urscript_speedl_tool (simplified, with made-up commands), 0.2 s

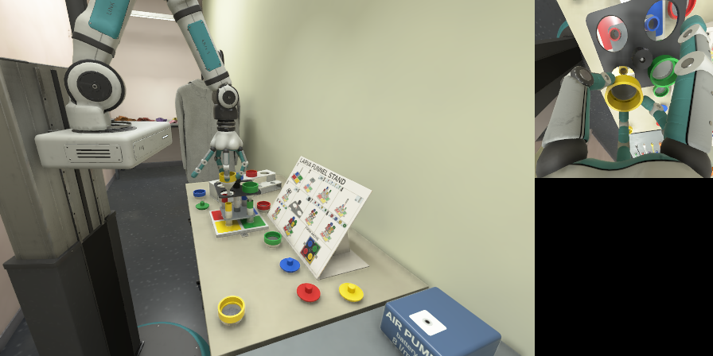R -131 262 807, 0 100 0, 67 0 -74, 56, tips 0 -34 147, 102 -33 138, 21 30 146, -22 30 147, -107 -35 135. Base. Camera 473, 1 32 95, 100 -2 0

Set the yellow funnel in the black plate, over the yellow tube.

speedl(in_tool([0.000, 0.002, 0.048, 0.03, -0.02, 0.05]), a=5)
rq_move(189)
set_thumb([0.000, 0.000, 0.000])
set_index([0.000, 0.000, 0.000])
set_middle([0.000, 0.000, 0.000])
set_ring([0.000, 0.000, 0.000])
set_little([0.000, 0.000, 0.000])
set_base([0.000, 0.000, 0.00])
